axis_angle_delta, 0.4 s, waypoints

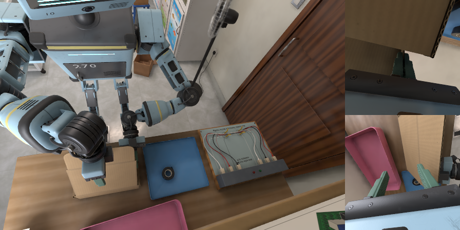R 610 1 300, 18 0 -98, -98 2 -18, 66. L 572 109 112, 96 -1 -28, 1 100 -3, 2. Base. Camera 750 85 860, -45 29 -84, 25 95 19

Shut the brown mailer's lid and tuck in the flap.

right position: -4.0 0.0 -2.2; rotation: 0.00 0.23 -0.97 1.3
left position: 0.1 0.2 -0.2; rotation: 0.59 0.45 0.67 1.0; gripper: 0.0
base: 0.0 0.0 0.0
